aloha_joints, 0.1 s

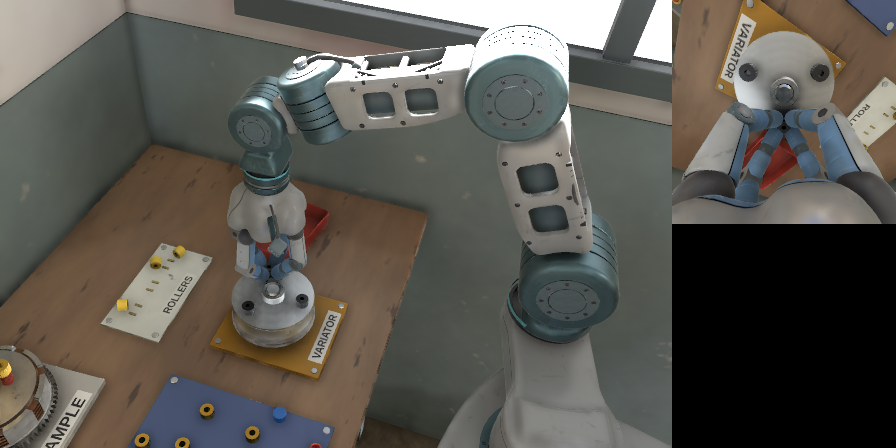R joints 66 -82 19 99 0 62 17, 503 -48 87, 0 0 -100, 100 -3 0, 12, tips 0 -15 156, 15 0 157, 0 16 156, -16 0 156. Torso joints 485. Camera 130 449 764, 34 -64 -69, -86 -52 5
[1.159, -1.428, 0.335, 1.729, -0.005, 1.074, 0.303, 0.08, 0.000, -0.015, 0.156, 0.015, 0.000, 0.157, 0.000, 0.016, 0.156, -0.016, 0.000, 0.156, 0.485]

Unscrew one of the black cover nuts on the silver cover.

[1.170, -1.438, 0.342, 1.718, -0.006, 1.080, -0.204, 0.00, 0.000, -0.003, 0.150, -0.006, 0.000, 0.144, 0.000, -0.005, 0.145, 0.005, 0.000, 0.144, 0.486]
